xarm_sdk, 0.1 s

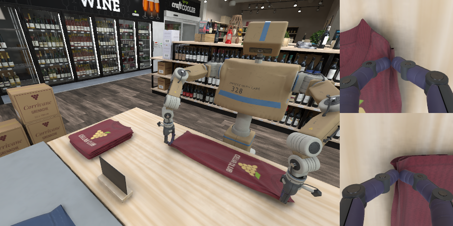R 440 -316 843, -15 0 -99, -99 0 15, 0, tips 0 -4 146, 0 11 146. L 442 305 843, -16 0 -99, 99 -1 -16, 0, tips 0 2 145, 0 -15 146. Base. Camera 1120 186 1469, -72 -54 -44, -61 79 3
right.set_servo_cartesian([439.9, -316.3, 842.6, 171.1, -0.1, -90.2])
right.set_gripper_position(0)
right.move_thumb(0.0, -4.5, 145.6)
right.move_index(0.0, 11.0, 146.3)
left.set_servo_cartesian([442.1, 304.9, 843.3, -171.0, 0.1, 89.7])
left.set_gripper_position(0)
left.move_thumb(0.0, 1.7, 145.0)
left.move_index(0.0, -14.7, 145.8)
base.move(0.0, 0.0, 0.0)

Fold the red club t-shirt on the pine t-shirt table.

right.set_servo_cartesian([444.9, -316.5, 838.9, 171.8, -0.1, -90.2])
right.move_thumb(0.0, 23.9, 126.8)
right.move_index(0.0, -29.7, 118.7)
left.set_servo_cartesian([448.5, 304.7, 839.7, -171.7, 0.1, 89.6])
left.move_thumb(0.0, -24.2, 126.4)
left.move_index(0.0, 25.9, 119.8)
